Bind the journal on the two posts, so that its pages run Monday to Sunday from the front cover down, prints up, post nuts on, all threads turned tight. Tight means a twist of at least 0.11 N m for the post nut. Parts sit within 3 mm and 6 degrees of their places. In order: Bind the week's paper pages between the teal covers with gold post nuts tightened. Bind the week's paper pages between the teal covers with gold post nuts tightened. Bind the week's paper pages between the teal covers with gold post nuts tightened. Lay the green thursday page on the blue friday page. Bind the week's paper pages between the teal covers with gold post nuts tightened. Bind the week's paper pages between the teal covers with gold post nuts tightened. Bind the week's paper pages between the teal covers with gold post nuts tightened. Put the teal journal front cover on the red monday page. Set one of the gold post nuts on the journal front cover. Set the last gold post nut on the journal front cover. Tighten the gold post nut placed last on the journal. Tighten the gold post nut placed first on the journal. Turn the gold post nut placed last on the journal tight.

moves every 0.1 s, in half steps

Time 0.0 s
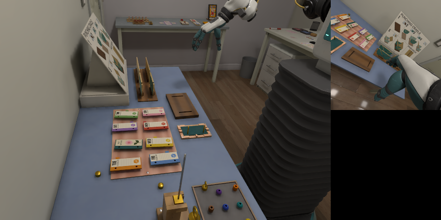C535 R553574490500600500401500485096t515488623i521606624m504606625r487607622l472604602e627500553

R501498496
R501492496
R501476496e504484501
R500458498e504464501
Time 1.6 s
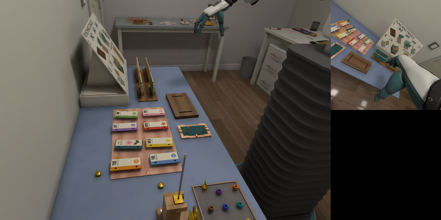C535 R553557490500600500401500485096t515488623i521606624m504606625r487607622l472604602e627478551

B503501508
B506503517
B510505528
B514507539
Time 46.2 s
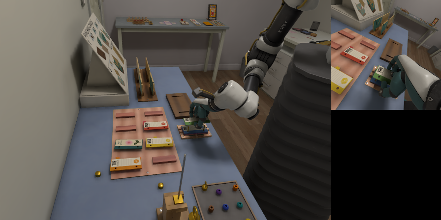C535 R534623410473596494481500598024t516519606i516574607m506543570r490540563l478539557e600567450

hold
R500498498
R500502498
R498510498
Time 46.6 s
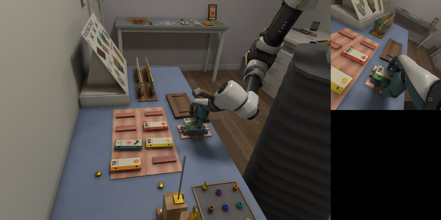C535 R534623410473596494481500598024t516519606i516574607m506543570r490540563l478539557e600567450

R499512496500500498500
R500510498
R500510498
R500512498
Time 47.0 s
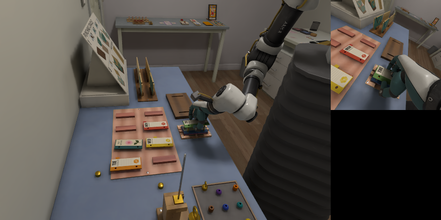C535 R534626410474596495481500598024t516519606i517574607m506543570r490540563l478539557e600568449

R501514496
R501514496
R500514498
R500514498
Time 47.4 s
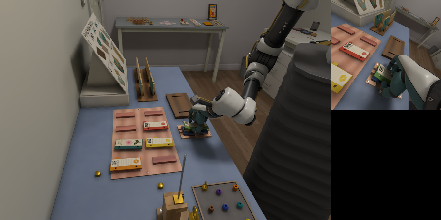C535 R534630410474596495481500598024t516520606i517574607m506543570r490540563l478539557e601569448

R500510498
hold
hold
R502498498
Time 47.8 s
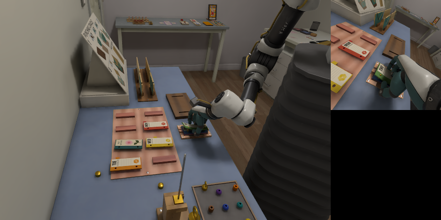C535 R534631410474596494481501598024t516520606i517574607m506543570r490540563l478539557e601569447

hold
Rt501500501i500500501
Rt500497504i499504504m500500501r500500501l501500501
Rt499493506i499507506m500500503r500500502l501500502
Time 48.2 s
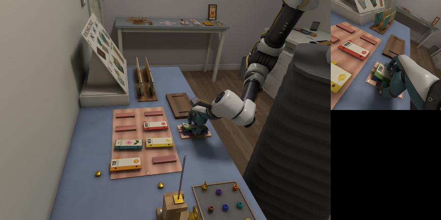C535 R534631410474596494481501598024t516519606i516574608m506543571r490540563l478539557e601569447

R498498498t499493505i499507505m500500504
R498488498t499495503r500500502l500500502
R501472496
R492460490i500501500r500500501
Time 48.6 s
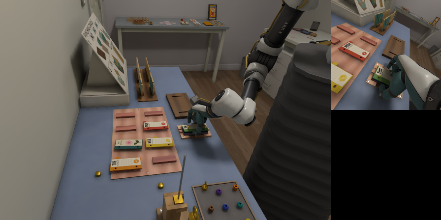C535 R534629410474596494481501598036t515511612i515582614m506543575r490540565l479539559e601568448

R473456480
R450464466500502500500
R430484452500506500500
R417498443502508500500
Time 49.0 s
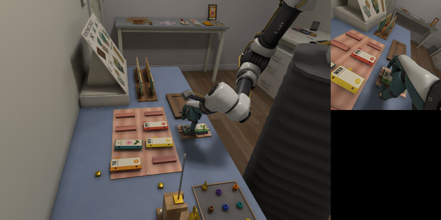C535 R524623404474596495483501598036t515511613i515582614m506543575r490540566l478539559e590570443

R414502442502508500500
R423504446502506500500
R436508455500504502500
R454512466500502502500
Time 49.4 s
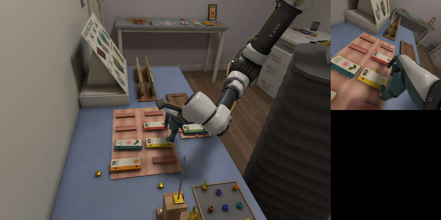C535 R507625393474596497488500599036t515511613i515582614m506543575r490540566l478539559e578572427

R469518480
R486516489
hold
R500498498
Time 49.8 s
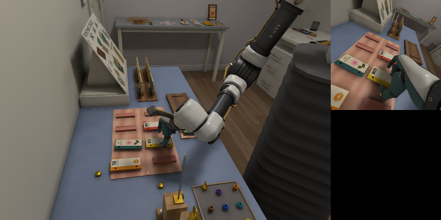C535 R503628390473596497488500599036t515511613i515582614m506543575r490540566l478539559e575573422

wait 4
R502498500
hold
R502496500
hold
hold
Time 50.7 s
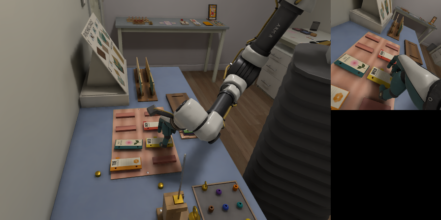C535 R503628390473596497488500599036t515511613i515582614m506543575r490540566l478539559e575573422

R502510498
R502524498
R503526496
R500518498500502500500
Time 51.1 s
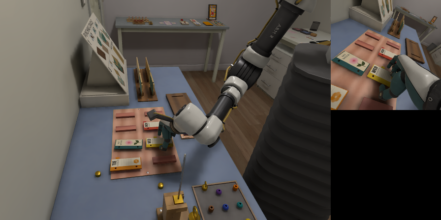C535 R503632390473596497488500599036t515511613i515582614m506543575r490540566l478539559e576573421

R500508498
R502500498500500500500
hold
hold
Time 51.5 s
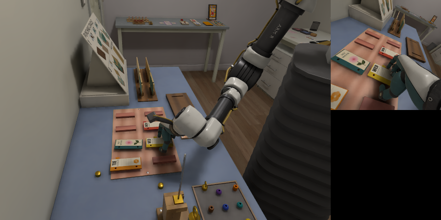C535 R503633390473596497488500599036t515511613i515582614m506543575r490540566l478539559e576573420

Rt501505494i501495494
hold
Rt501504496i501496496
Rt501504498i500496499
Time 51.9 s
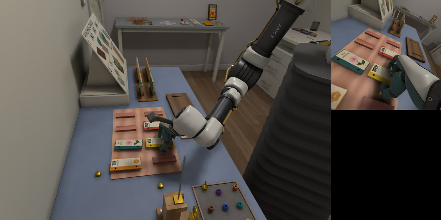C535 R503633390473596497488500599028t516517607i516577608m506543575r490540566l478539559e576573420

Rt500502499i500498499m500500499r500500499l500500499
Rt500502500i500498500m500500499r500500501l501500500
Rt500501500r500500499
R500498500m500500498l500500499
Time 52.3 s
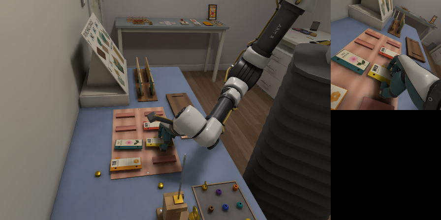C535 R503633390473596497488500599025t516519607i516574608m506543574r490540565l479539559e576573420

Rt500501500i500498500r500501498l500500498
Rm500500498r500501498
Rt500501500m500500498
Rr500500499l500501499
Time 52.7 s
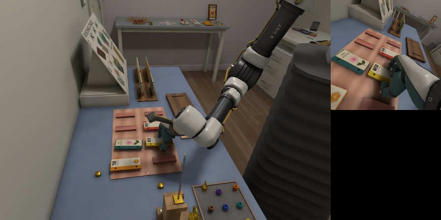C535 R503634390473596497488500599023t516520607i516573608m506544571r490541563l479539557e576573420

hold
hold
R502480498t500501500i500499500m500500501l501500501
R508462502r500500501
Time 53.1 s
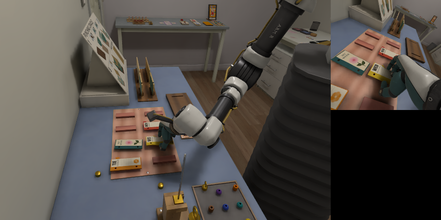C535 R503631390473596497488500599022t516521607i517572608m506543571r490541563l479540557e576573420

R520448512i500501500
R538446524500498500500t501500500m500500501
R562460535500494500500
R584478547500494500500t500499500m500500501
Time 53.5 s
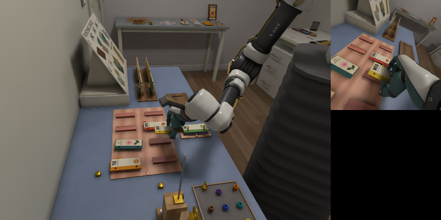C535 R513622396473596496486500599023t517521607i517574608m506543572r490541564l479540558e580572431

R595492553500494500500
R594496553500492500500
R584500549r500500501l500499501
R570502540
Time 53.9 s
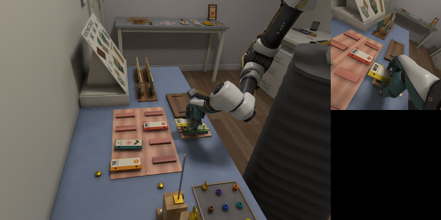C535 R532622407473596495482500598023t516520607i516574608m506543572r490541564l479539558e596569446

R551504528
R535506517
R519502508
hold
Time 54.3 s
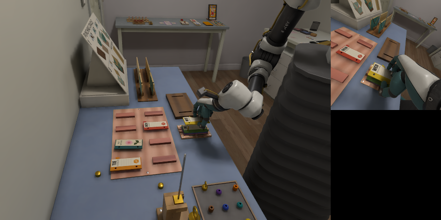C535 R538623411473596495482500598023t516520607i516574608m506543572r490541565l479539559e604567450

hold
hold
hold
R501498496
hold
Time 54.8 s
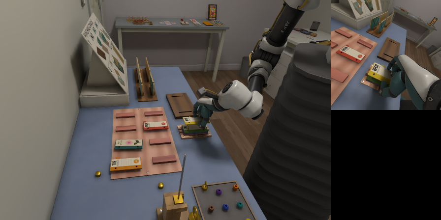C535 R538623411473596495482500598023t516520607i516574608m506543572r490541565l479539559e604567450

R501500496
hold
hold
hold
R501504496
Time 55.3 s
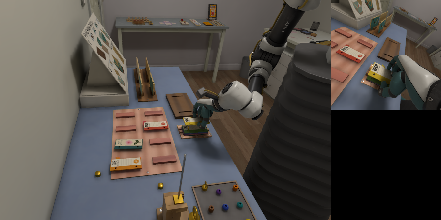C535 R538623411473596495482500598023t516520607i516574608m506543572r490541565l479539559e604567450

R501510496
R500512498
R500510498
R500508498
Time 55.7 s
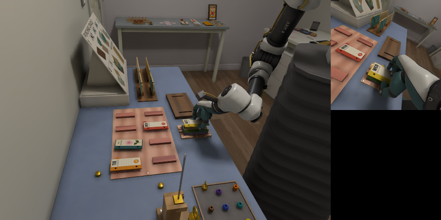C535 R538626411474596495482500598023t516520607i516574608m506543572r490541565l479539559e605568449

R500508498
R502512498
R502512498
R500512498
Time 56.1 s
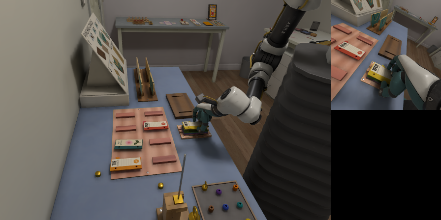C535 R538629411474596495482500598023t516520607i516574608m506543572r490541565l479539559e605568448

R500510498
hold
hold
hold
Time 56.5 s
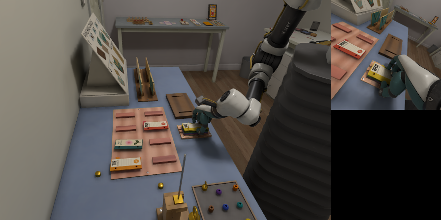C535 R538630411473596495482500598023t516520607i516574608m506543572r490541565l479539559e605568448

Ri500501500
Rt499496503i499504503m500500501
Rt499493505i499507505m500500502r500499501l500500501
R501494496t499492505i499507505
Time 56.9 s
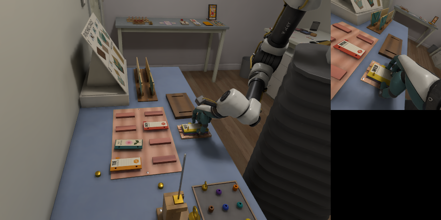C535 R538630411474596495482500598029t516516610i516578611m506543573r490540565l479539559e605568448

R499482496r500500501
R495466493
R481460484
R463464468
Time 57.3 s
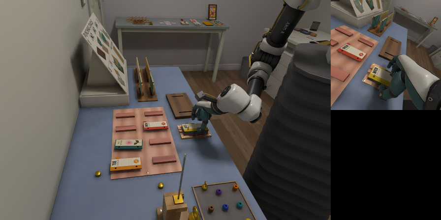C535 R536625409473596495482500598037t515511612i515582614m506543574r490540566l479539560e603568448

R440478452
R426492441
R419498437
R421500436
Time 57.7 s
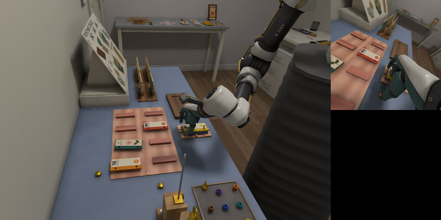C535 R522623398474596495482500598037t515511612i515582614m506543574r490540566l479539560e589572437

R421500437
R423500438500502500500
R421498437
R421498436
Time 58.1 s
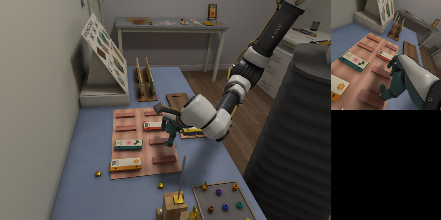C535 R504623385474596495483500599037t515511612i515582614m506543574r490540566l479539560e576573420

R421500437502500500500
R423500438
R424498440
R428500441
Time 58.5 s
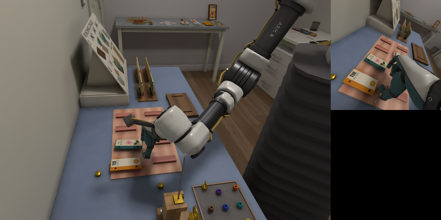C535 R487624372474597496483499599037t515511612i515582614m506543574r490540566l479539560e565569400

R436504451
R449510459
R469514473
R483516484
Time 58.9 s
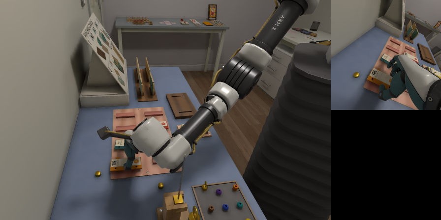C535 R476626363474597496483499599037t515511612i515582614m506543574r490540566l479539560e557560383

R495510495
hold
hold
hold
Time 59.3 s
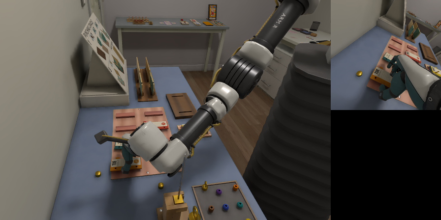C535 R475628362474596496483499599037t515511612i515582614m506543574r490540566l479539560e556558381

R502496500500502500500
R502498500
R502508502
R503520505
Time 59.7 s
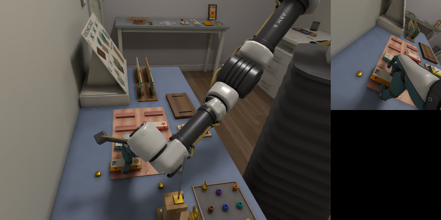C535 R474629362474596496484499599037t515511612i515582614m506543574r490540566l479539560e556557380

R503522505
R504516503498500502500
R504506501
hold
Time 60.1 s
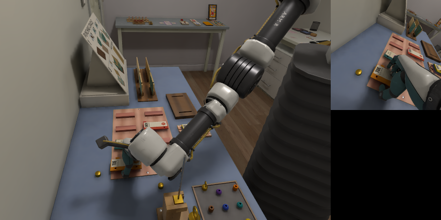C535 R474634362474596496484500599037t515511612i515582614m506543574r490540566l479539560e555556378

hold
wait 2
R504496503
R503494505
hold
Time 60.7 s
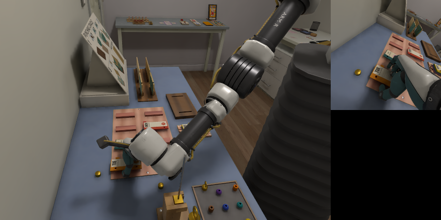C535 R475633363474596496484500599037t515511612i515582614m506543574r490540566l479539560e555557378

hold
hold
Rt501506494i501495494
hold
Ri501496496
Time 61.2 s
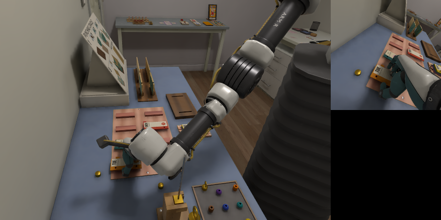C535 R475633363474596496484500599029t516517607i516577608m506543574r490540566l479539560e555557378

Rt500503499i500497499
Ri500498499m500500499r500500499l500500499
Ri500498500m499500500r499500500l501500500
Ri500498500m500500499r500500499
Rm500500498r500500499l500500499
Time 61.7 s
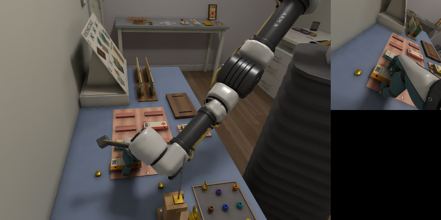C535 R475633363474596496484500599025t516519607i516574608m506543574r490540566l479539559e555557378

Rm501500500r500500501l500501500
Rt500501500i500499500m500500499r500500499l500500499
Rl500500499
Rm500500498r500500498
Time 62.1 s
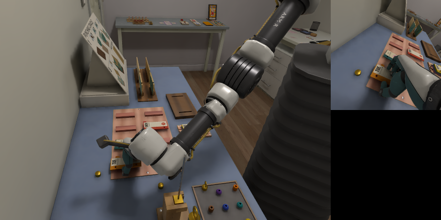C535 R475633363474596496484500599023t516520607i517573608m506544572r490540565l479539558e555557378

Rm500500499
hold
Ri500501500
R506490503m500500501
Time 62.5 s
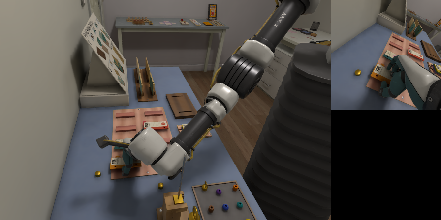C535 R475633363474596496484500599023t516520607i517573608m506544571r490540564l478539558e555557378

R513476509
R523464517r500500501
R532456525
R542454533
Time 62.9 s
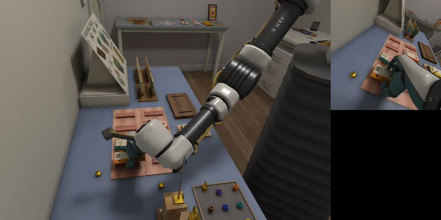C535 R478629365473596495484500599023t516520607i516574608m506544572r490540564l478539558e560563389

R557460544
R570474550l501500501
R580484559
R585492564500498500500
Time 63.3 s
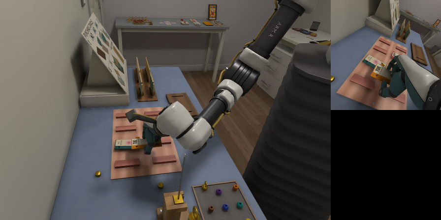C535 R492622376473596495484500599023t516520607i516574608m506544572r490540565l479539559e568571408

R587496566
R587498566
R585498564500498498500
R589498564
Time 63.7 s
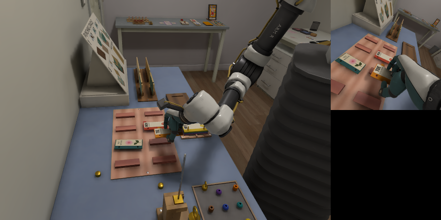C535 R511621391474596495482500598023t516520607i516574608m506544572r490540565l479539559e581573428

R588498562
R584500561502500500500
R577500556
R564502547
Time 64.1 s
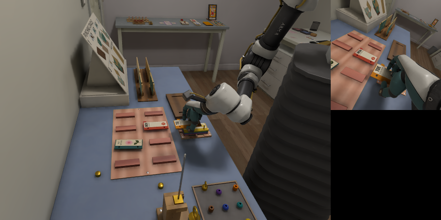C535 R528622404474596495481500598024t516520607i516574608m506544572r490540565l479539559e595570444

R550502536
R534504523
R518504512
R506500501
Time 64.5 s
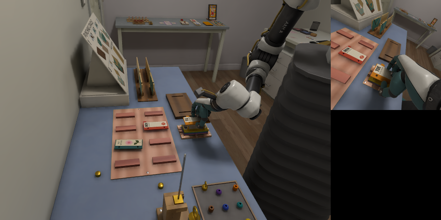C535 R536623410474596495482500598024t516520607i516574608m506544572r490540565l479539559e602568450

hold
hold
hold
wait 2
R501500494
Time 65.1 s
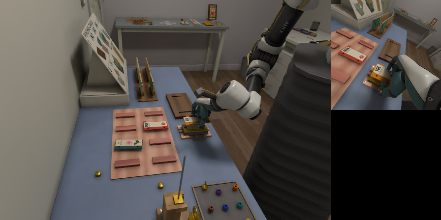C535 R536623410474596495482500598024t516520607i516574608m506544572r490540565l479539559e602568449

hold
hold
hold
R498504500500498502500
R496512501499498504500
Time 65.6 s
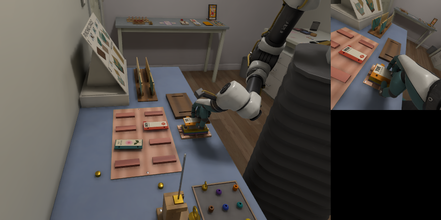C535 R536623410473596495481500598024t516520607i516574608m506544572r490540565l479539559e603568449

R498514500
R500512498
R501510496
R500512498
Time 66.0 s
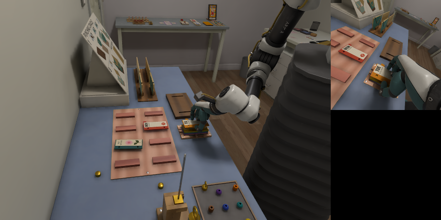C535 R536627410472596495481500598024t516520607i516574608m506544572r490540565l479539559e603568449

R500514498
R500512498
R500506498
hold
